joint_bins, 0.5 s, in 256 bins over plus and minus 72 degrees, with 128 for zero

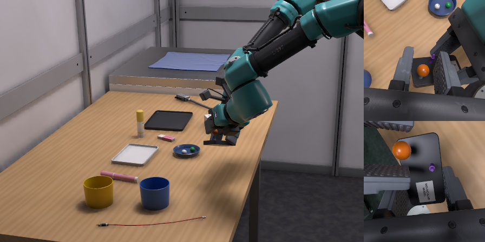R joints -19 50 87 37 23 -57, 694 57 122, 29 64 -71, 69 -65 -30, 49. L joints -7 42 89 53 25 66, 719 82 170, 47 -65 -60, -88 -42 -23, 31. Camera 800 1565 723, 1 -94 -34, -100 0 -2

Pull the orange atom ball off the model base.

128 128 128 128 128 128 107 128 128 128 128 128 128 0
